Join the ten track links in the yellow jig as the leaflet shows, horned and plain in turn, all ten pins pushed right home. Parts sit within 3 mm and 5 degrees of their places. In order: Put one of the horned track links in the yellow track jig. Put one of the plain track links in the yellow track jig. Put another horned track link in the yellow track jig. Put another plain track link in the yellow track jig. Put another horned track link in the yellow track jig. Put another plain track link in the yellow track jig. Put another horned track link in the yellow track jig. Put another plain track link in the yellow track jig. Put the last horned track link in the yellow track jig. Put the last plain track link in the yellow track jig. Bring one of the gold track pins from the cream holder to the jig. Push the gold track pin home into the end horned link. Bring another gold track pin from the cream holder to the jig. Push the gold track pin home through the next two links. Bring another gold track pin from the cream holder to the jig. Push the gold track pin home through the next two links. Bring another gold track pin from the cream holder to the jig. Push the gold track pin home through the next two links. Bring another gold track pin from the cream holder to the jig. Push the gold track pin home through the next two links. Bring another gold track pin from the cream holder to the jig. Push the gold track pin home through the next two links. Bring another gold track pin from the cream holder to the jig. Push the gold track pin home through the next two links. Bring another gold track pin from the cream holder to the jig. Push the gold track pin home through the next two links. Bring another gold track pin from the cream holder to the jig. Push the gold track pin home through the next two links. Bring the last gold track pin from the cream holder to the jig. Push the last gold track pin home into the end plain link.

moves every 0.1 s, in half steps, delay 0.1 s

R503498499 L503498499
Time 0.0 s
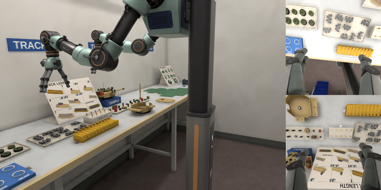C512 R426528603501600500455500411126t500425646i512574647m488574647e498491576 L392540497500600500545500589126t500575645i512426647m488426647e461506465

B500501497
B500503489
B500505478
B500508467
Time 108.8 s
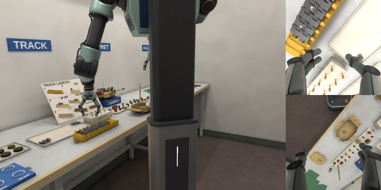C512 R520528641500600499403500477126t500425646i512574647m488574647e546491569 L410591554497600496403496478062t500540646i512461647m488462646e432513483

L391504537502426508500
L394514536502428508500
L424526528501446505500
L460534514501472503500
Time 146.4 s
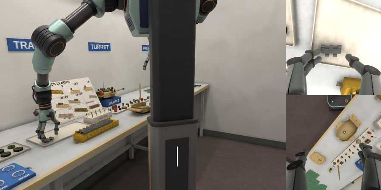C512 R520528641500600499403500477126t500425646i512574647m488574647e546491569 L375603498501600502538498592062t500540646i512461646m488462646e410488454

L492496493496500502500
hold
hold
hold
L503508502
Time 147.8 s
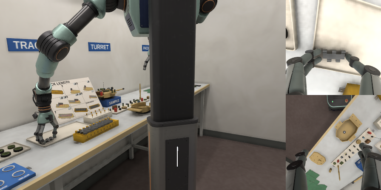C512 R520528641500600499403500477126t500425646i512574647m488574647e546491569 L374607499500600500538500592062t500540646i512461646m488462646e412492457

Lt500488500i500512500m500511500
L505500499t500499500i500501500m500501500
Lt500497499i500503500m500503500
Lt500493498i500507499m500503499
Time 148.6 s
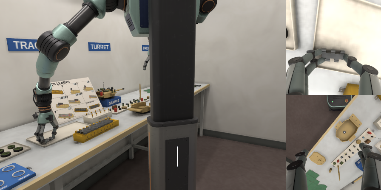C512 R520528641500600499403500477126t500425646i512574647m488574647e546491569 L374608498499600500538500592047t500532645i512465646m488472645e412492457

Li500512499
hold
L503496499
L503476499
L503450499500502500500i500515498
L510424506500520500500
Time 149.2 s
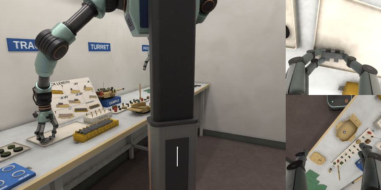C512 R520528641500600499403500477126t500425646i512574647m488574647e546491569 L374601499499600500540500592047t500532645i512465647m488472646e409488454

L524416514500542500500
L544436528498570499500
L555468536499592497500
L558488543499602497500
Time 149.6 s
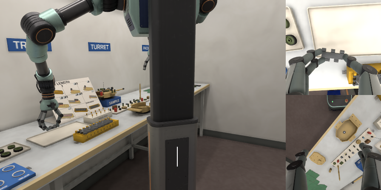C512 R520528641500600499403500477126t500425646i512574647m488574647e546491569 L381591504500600500576500565047t500532645i512465647m488472646e402476451

L558494543498604499500
L559498541500606500500
L558498540501608498500
L558498540499606497500
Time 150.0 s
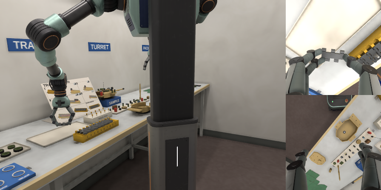C512 R520528641500600499403500477126t500425646i512574647m488574647e546491569 L393591513500600499600500495047t500532645i512465647m488472646e408484451

L558496540498606499500
L559498541499606497500
L559498541499606497500
L561498542499608497500
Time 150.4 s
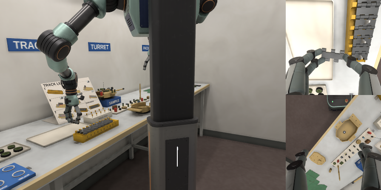C512 R520528641500600499403500477126t500425646i512574647m488574647e546491569 L407591523501600498561498421047t500532645i512465647m488472646e418495453

L559496541499606497500
L558498540499606497500
L558498540499606497500
L558498540499606497500
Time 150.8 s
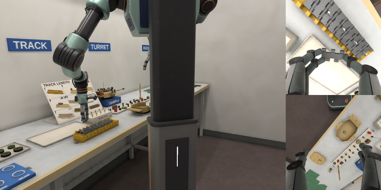C512 R520528641500600499403500477126t500425646i512574647m488574647e546491569 L417591530501600497498497400047t500532645i512465647m488472646e430505458

L557496542499606497500
L559498541499608497500
L559498541499606497500
L558498540500604496500
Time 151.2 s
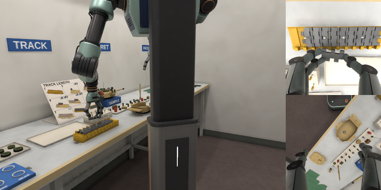C512 R520528641500600499403500477126t500425646i512574647m488574647e546491569 L429591539500600496430497429047t500532645i512465647m488472646e444513465

L559496541500606496500
L558498540500608496500
L558498540499606497500
L558500540499606497500
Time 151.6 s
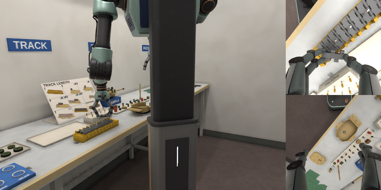C512 R520528641500600499403500477126t500425646i512574647m488574647e546491569 L442590549500600495400500506047t500532645i512465647m488472646e458518474

L555506536499598495500
L536520525499568497500
L518530513501536498500
L506522501
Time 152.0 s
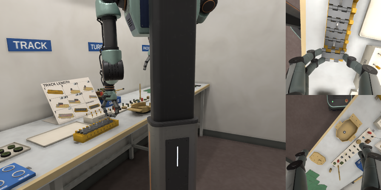C512 R520528641500600499403500477126t500425646i512574647m488574647e546491569 L448594554500600495411502546047t500532645i512465647m488472646e467519481

hold
L501498498500500500500
hold
Li500515497
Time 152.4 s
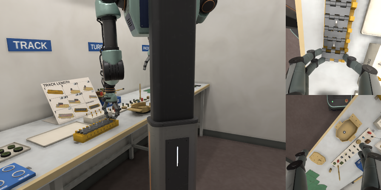C512 R520528641500600499403500477126t500425646i512574647m488574647e546491569 L448596554500600495412503547047t500532645i512465647m488472646e467519481

L501498498
hold
hold
hold
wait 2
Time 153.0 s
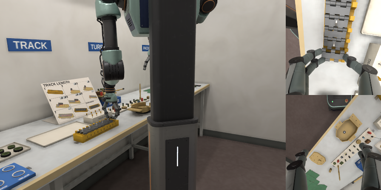C512 R520528641500600499403500477126t500425646i512574647m488574647e546491569 L448596554500600495412503547047t500532645i512465647m488472646e467519481

L499498497
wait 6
L501500498503498499500
L499502497503496499500
L499504497
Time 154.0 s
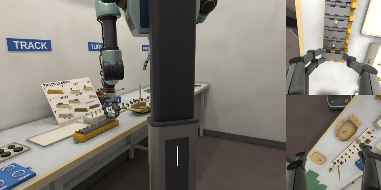C512 R520528641500600499403500477126t500425646i512574647m488574647e546491569 L448596554500600496411502546047t500532645i512465647m488472646e466519481

L499504497
L500504500
L498504499
L501502498
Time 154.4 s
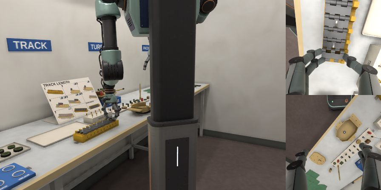C512 R520528641500600499403500477126t500425646i512574647m488574647e546491569 L448597554501600496411502545047t500532645i512465647m488472646e466519481

L505500496
L505500496
L501502498
L500506500
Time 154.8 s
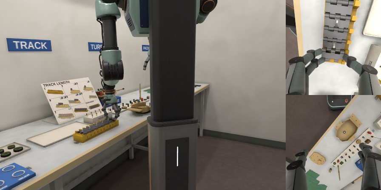C512 R520528641500600499403500477126t500425646i512574647m488574647e546491569 L448598553500600496411502546047t500532645i512465647m488472646e466519481

L500506500
hold
hold
hold
hold
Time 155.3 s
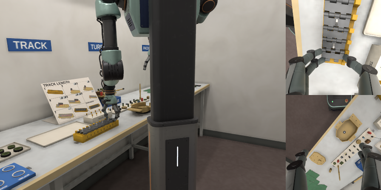C512 R520528641500600499403500477126t500425646i512574647m488574647e546491569 L448599554500600496411502546047t500532645i512465647m488472646e466519481

hold
Rt500508500i500492500m500492500 L501500498t500495499i500508498m500501500
Rt500512500i500488500m500488500 Lt500501500i500501500m500501500
Rt500511500i500489500m500489500 Lt500502500i500499500m500498500
Rt500509499i500490499m500490499 Lt500503500i500498500m500497500
Rt500507500i500489500m500489500 Lt500504500i500497500m500495500
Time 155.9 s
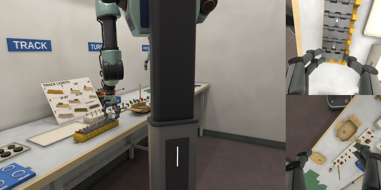C512 R520528641500600499403500477106t500438646i512560647m488560647e546491569 L448599554500600496411502545050t500533645i512463647m488471646e466519481

Rt500506500i500489500m500489500 Lt500506500i500495500m500491500
Rt500506500i500488500m500488500 Lt500507501i500497500
Rt500507500i500489500m500489500 Lt500507501i500501500
Rt500507500i500489500m500489500 Li500502500
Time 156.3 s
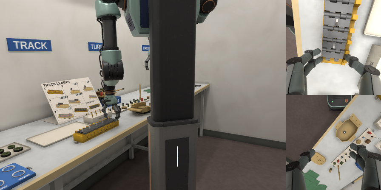C512 R520528641500600499403500477084t500446646i512547647m488547647e546491569 L448599554500600496411502546061t500539645i512460647m488463646e466519481

Rt500508500i500488500m500488500 Lt500504500
Rt500508500i500488500m500488500 Lm500499501
Rt500509500i500488500m500488500 Lt500499500
Rt500509500i500488500m500488500 Lt500497500
